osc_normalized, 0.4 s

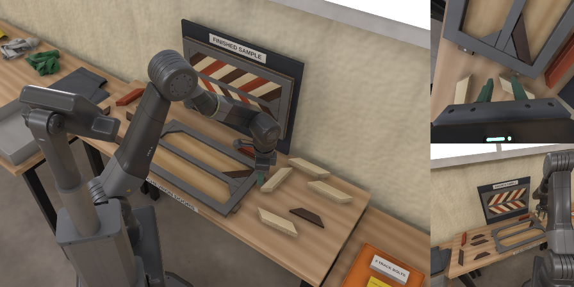R 149 -506 78, 1 1 -100, 95 -32 0, 39. Base. Camera -690 -170 1124, 70 -15 -70, -21 -98 -1

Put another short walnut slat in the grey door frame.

[-0.423, -0.371, 0.000, 0.001, 0.006, -0.371, 0.29, 0.000, 0.000, 0.000]
